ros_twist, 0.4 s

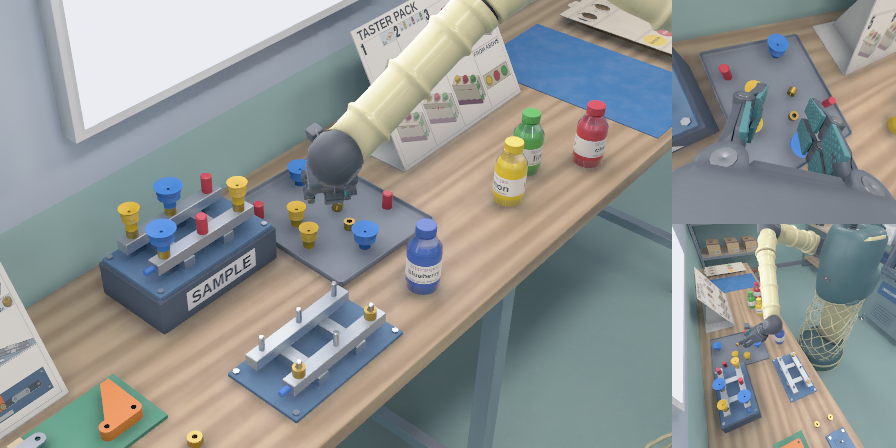R 873 21 931, 32 -61 -72, -86 -51 4, 51. Camera 267 1372 1996, 32 -72 -61, -92 -40 0

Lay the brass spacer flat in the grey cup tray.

twist: {linear: {x: 0.048, y: -0.179, z: -0.032}, angular: {x: -0.03, y: -0.11, z: -0.56}}
gripper: {position: 0.051}
